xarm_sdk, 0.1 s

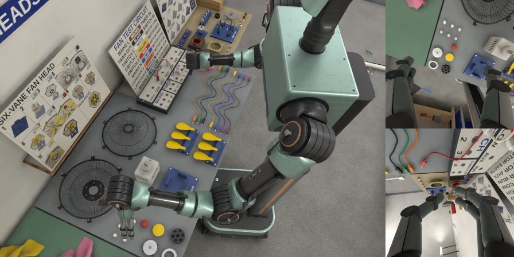R 342 -524 962, -7 -76 -65, 98 -18 11, 20, tips 0 -19 146, 12 18 146, -12 18 147. L 530 340 1080, 0 0 -100, 0 -100 0, 126, tips 0 75 145, 12 -74 147, -12 -74 147. Base. Camera 355 581 2070, -1 -51 -86, -100 -5 5
right.set_servo_cartesian([342.4, -523.8, 962.1, 170.1, 48.9, 72.0])
right.set_gripper_position(135)
right.move_thumb(0.0, -19.4, 145.6)
right.move_index(11.5, 17.6, 146.2)
right.move_middle(-11.5, 17.7, 146.6)
left.set_servo_cartesian([529.6, 340.4, 1079.6, 180.0, 0.1, 0.0])
left.set_gripper_position(850)
left.move_thumb(0.0, 75.1, 145.4)
left.move_index(11.5, -74.1, 146.5)
left.move_middle(-11.5, -74.1, 146.5)
base.move(0.0, 0.0, 0.0)

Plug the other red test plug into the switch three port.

right.set_servo_cartesian([306.0, -550.5, 949.4, 163.8, 45.2, 44.7])
right.set_gripper_position(136)
right.move_thumb(0.0, -19.5, 145.6)
right.move_index(11.5, 17.9, 146.7)
right.move_middle(-11.5, 18.4, 145.8)
left.set_servo_cartesian([529.8, 340.6, 1079.4, 180.0, 0.2, 0.0])
